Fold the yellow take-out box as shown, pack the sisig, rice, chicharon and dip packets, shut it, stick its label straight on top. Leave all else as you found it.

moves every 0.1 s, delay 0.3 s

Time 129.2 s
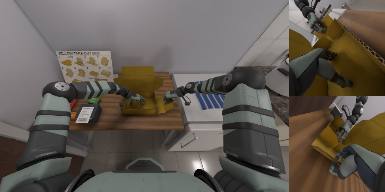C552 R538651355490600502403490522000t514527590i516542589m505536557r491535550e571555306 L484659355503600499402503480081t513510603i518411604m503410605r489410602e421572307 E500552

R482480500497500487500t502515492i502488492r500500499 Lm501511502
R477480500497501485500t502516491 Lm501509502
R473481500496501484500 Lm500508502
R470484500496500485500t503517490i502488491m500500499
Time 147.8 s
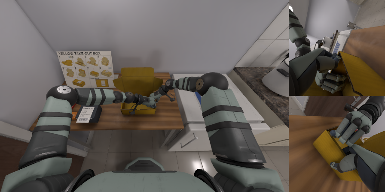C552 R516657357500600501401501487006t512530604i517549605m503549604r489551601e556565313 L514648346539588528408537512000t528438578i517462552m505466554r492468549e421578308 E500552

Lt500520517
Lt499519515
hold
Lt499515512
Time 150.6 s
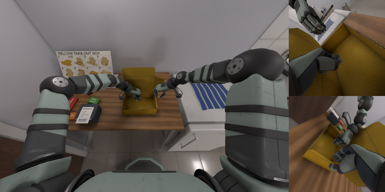C552 R523633354496600502403496525018t513525604i518556605m503555605r489557602e562540301 L485650359501600496402500480000t529445586i517464553m505466554r492468549e424566307 E500552

R519490498501528501500t500493500i500507500m500507500r500507500
R517491499501528501500t500490500i500510500m500510500r500510500
R517491500500527500500t500489500i500511500m500511500r500511500
R516492500499527500500t500488500i500511500m500511500r500511500
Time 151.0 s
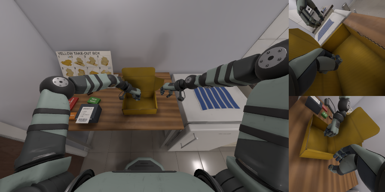C552 R532628353494600505422492563026t512520604i518559605m503558605r489561602e568531293 L485650359501600497402500480000t529445586i517464553m505466554r492468549e424566307 E500552

R516492501500527500500t500488500i500511500m500511500r500511500
R509494511500525499500t500488500i500511500m500511500r500511500
R499496526500521499500t500488500i500510500m500511500r500511500 L500499499500500501500
R488498535500517500500t500489499i500508500m500511500r500508500
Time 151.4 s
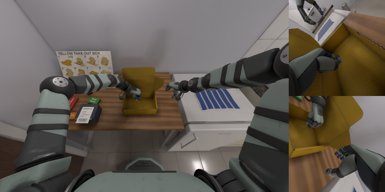C552 R541624354496600508460491591056t512506604i518575605m503574605r489576602e565523285 L485650359501600497402500480000t529445586i517464553m505466554r492468549e424566307 E500552

R479499537500514500500t501492499i500505500m500509500r500507500
R467499525500509500500i500504499
R455499507
R464499497t500499500i500502499 L500499497
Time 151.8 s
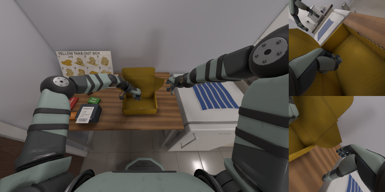C552 R539623366499600508483491598080t512493604i518586605m503586605r489587603e556524289 L485650360500600496402500480000t529445586i517464553m505466554r492468549e425566307 E500552

R485498497
Ri500503499
Ri500503499
hold
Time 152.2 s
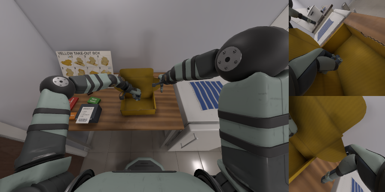C552 R524623369499600509489491599080t513489603i518587605m503589605r489590602e544528291 L485650359500600497402500480000t529445586i517464553m505466554r492468549e425566307 E500552

L500499499
R500499498
R500498497 L500498498
hold
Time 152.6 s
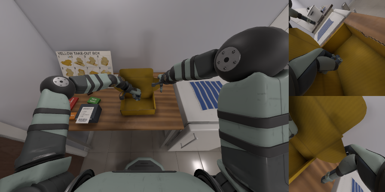C552 R524623370499600509488491599080t513490603i518589604m503589605r489590602e543528291 L485650359500600496402500480000t529445586i517464553m505466554r492468549e425566307 E500552

hold
hold
R501499499 Li500501501
L500499499t499507506i500506514m500501506r500501502
Lt496527518i500497538m500497526r500504514
